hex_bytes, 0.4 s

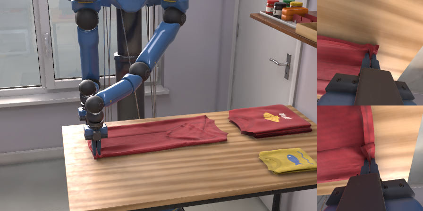R -316 926 1852, 1 100 -5, -96 0 -28, 8. L -262 926 1665, -1 100 -1, -96 -1 -28, 8. Base. Camera 944, 0 39 92, 100 -1 0

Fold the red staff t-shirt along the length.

8067F0805800800800ED78037F77FF800800800ED1800800800
